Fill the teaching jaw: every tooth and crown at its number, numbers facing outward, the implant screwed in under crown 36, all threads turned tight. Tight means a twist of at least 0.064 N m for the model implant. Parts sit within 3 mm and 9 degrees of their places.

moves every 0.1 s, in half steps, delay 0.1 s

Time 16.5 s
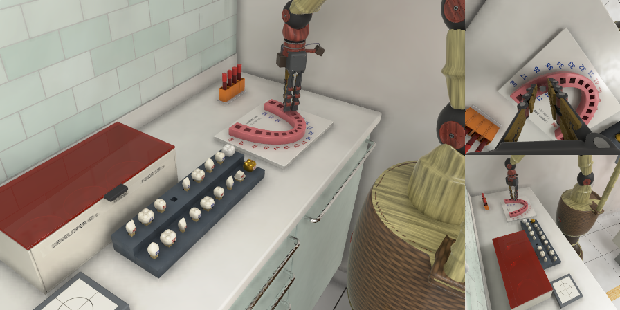C536 R549663547500600500535500406025e587524478

R501496497500382500500
R501496497502398499500
R499496498502420499500
R501496497500454500500
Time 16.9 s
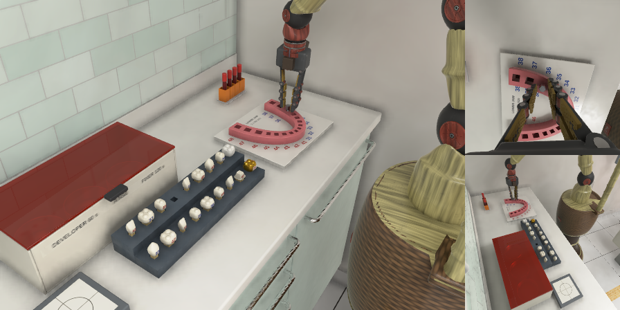C536 R549662547500600500592500460025e587523478

hold
hold
hold
R500496496500500500475
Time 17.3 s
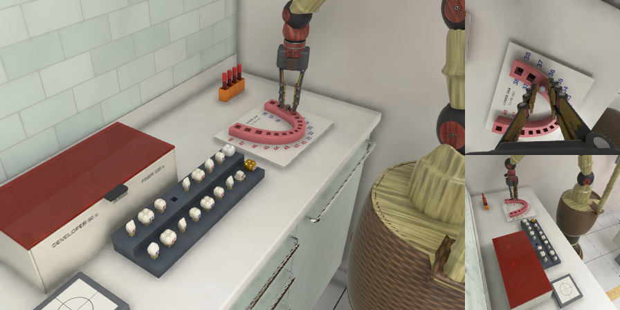C536 R549662548500600500598500480025e587524478

hold
hold
hold
hold
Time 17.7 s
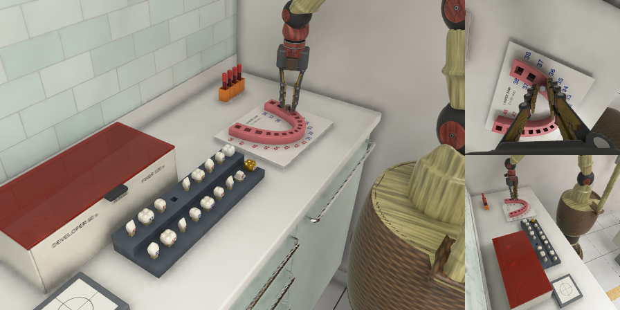C536 R548662547500600500598500480018e587523478

hold
hold
hold
hold
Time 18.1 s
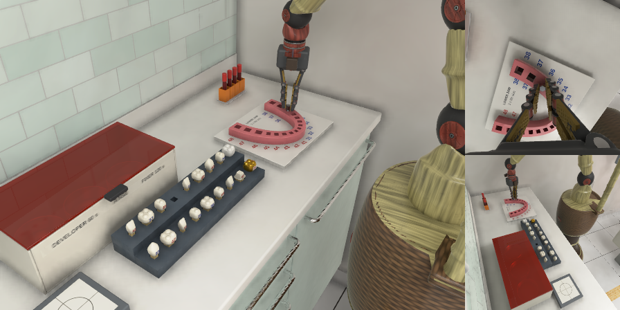C536 R548662547500600499598500480014e587523478

hold
R501496497502516499500
R501498497500542500500
R501498497500574500500
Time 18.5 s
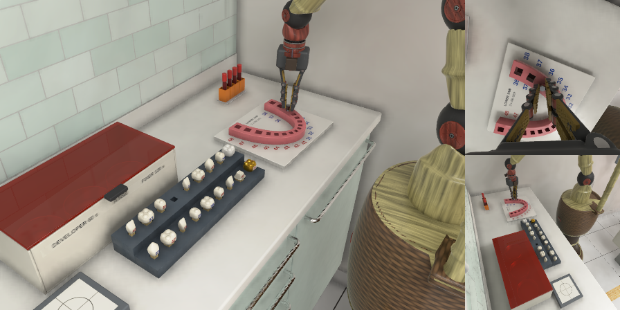C536 R548662547500600500596500473013e587523478

R501498497500600500500
R501498497500616500500
R501498497500620500500
R501498497500622500500
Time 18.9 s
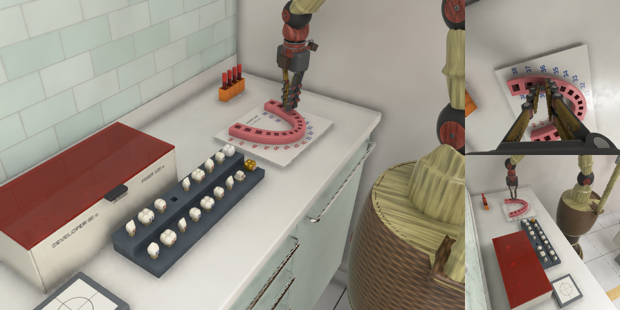C536 R548662547500600500555500416013e587524478

R501498497500622500500
R501498497500622500500
R501498497498620501500
R502498499499620503500
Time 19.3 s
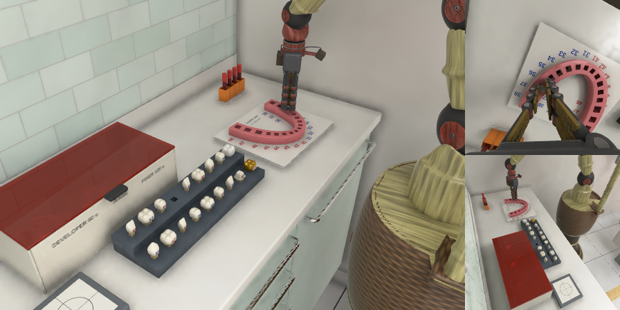C536 R548663547500600500473500404013e587524478

R502498499501622502500
R501498497500622500500
R501498497500622500500
R502498499500622500500
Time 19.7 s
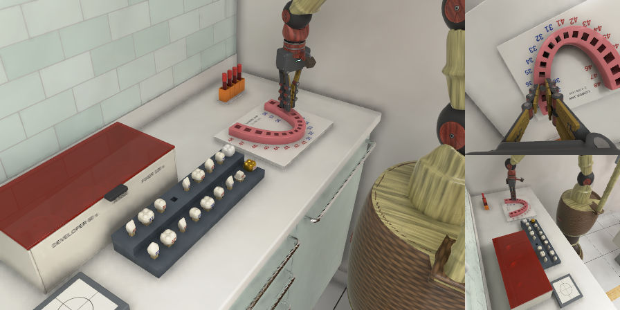C536 R548663547500600500409500458013e587524478

R502498499498622501500
R502498499498620501500
R502498499500620500500
R502498499500622500500
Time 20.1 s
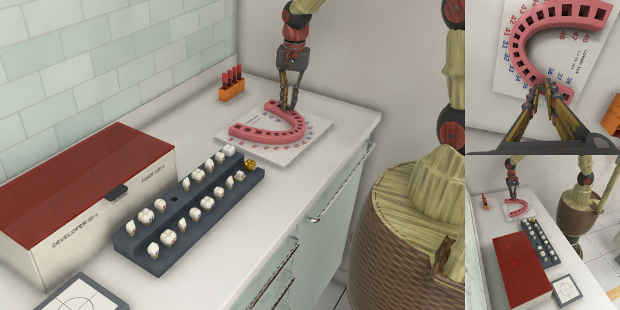C536 R548663547500600499409500541013e587524478

R502498499500622500500
R502498499500622500500
R502498499500620500500
R502498499500620500500
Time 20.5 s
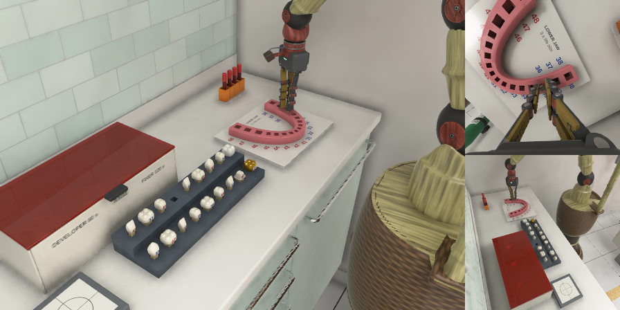C536 R548663547500600500472500596013e587524478

R502498499500622500500
R502498499500612500500
R502498499500592500500
R502498499500562500512
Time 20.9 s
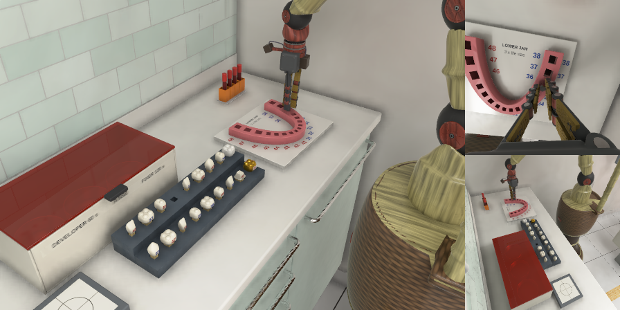C536 R548663547500600500550500587013e587524478

R502498499500530500500
hold
hold
R501496497500500500500
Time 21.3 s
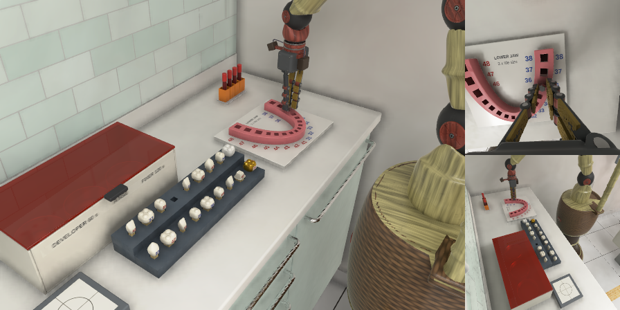C536 R549663547500600500566500575022e587524478

hold
R500496496500486500500
R501496497500458500500
R501494497500428500500
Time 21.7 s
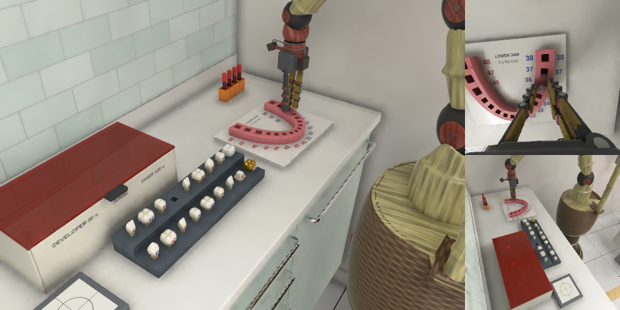C536 R548663547500600500561500579025e587524478

R501494497502404499500
R501496497502390499500
R501498497500384500500
R501496497500384500500
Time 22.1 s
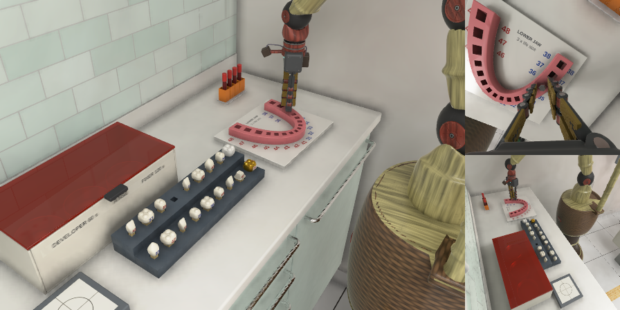C536 R548663547500600500497500600025e587524478

R501496497500384500500
R501496497500384500500
R501496497500384500500
R501496497500384500500
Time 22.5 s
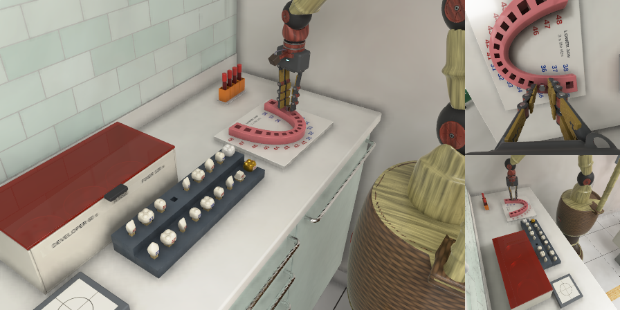C536 R548663547500600500425500566025e587524478

R501496497500384500500
R501496497501384502500
R501496497503384501500
R502498496502384499500
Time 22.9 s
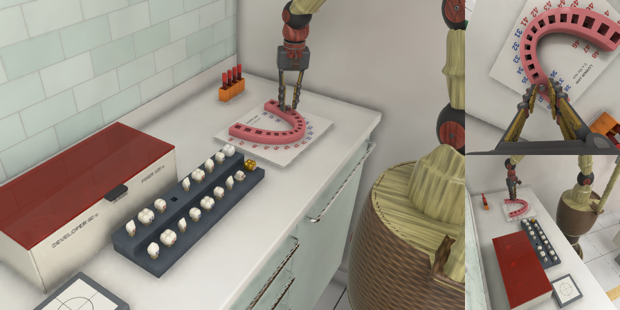C536 R548663547499600500401499490025e587524478

R501496497502384499500
R501496497500384500500
R501496497500384500500
R501498497502384499500
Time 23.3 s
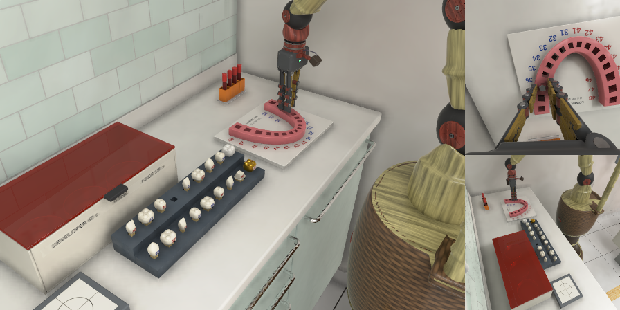C536 R549663547500600500440499420025e587524478

R501496497502384499500
R501496497502394499500
R501496497500412500500
R501496497500440500500
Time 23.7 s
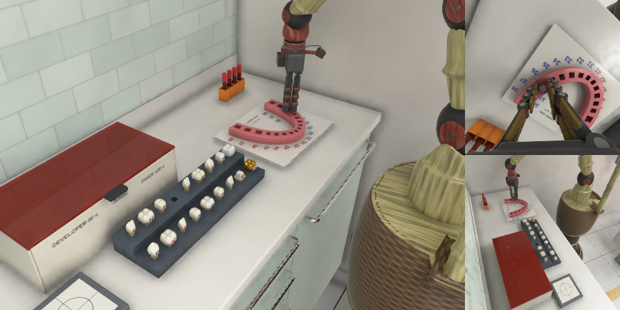C536 R549663547500600500513500401025e587524478

R501496497500472500500
Re492492510
hold
hold
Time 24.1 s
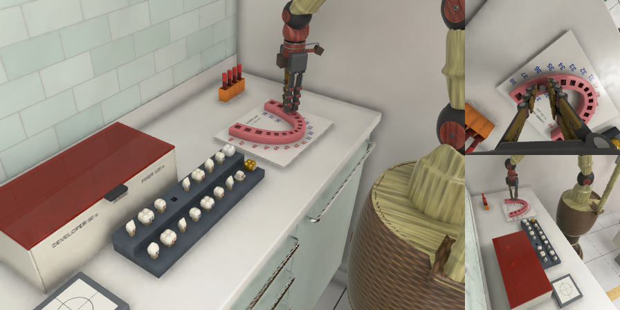C536 R549663547500600500532500405025e587524478

R501498497500500500500
hold
hold
R501496497500500500475
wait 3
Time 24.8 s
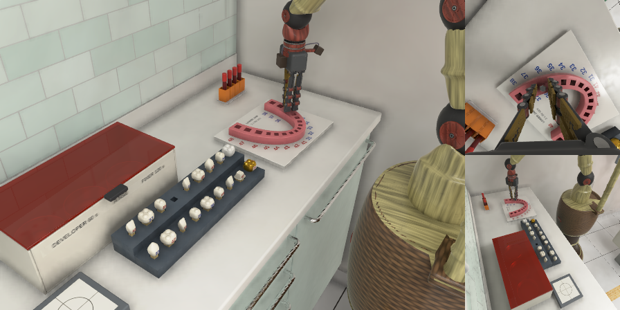C536 R548663547500600500532500405025e586523479

hold
hold
hold
hold
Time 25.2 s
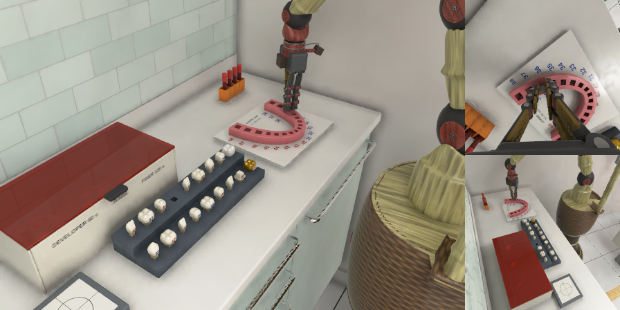C536 R549663547500600499532499405014e586523479

hold
hold
R501498497501514502500
R501498497501540502500
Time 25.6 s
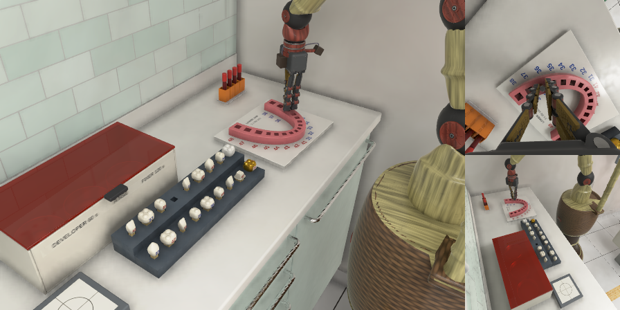C536 R549663547500600499531499405013e586523479

R501498497500572500500
R501498497500596500500
R501498497500610500500
R501498497500616500500
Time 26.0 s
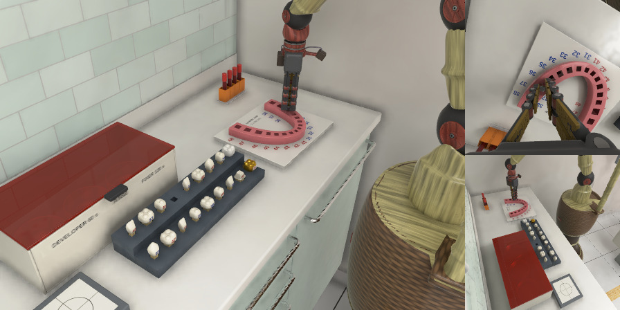C536 R549663547500600500478500403013e587523478

R499498498500616500500
R499498498500616500500
R500498500500616500500
R500498500501616502500
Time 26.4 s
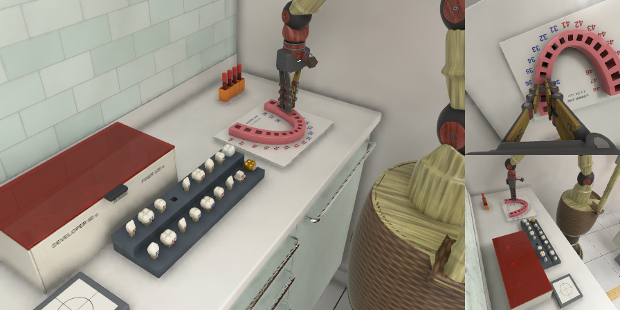C536 R548663547500600500413500450013e586523478

R502498499501616502500
R502498499501616502500
R502498499498616501500
R502498499499616503500
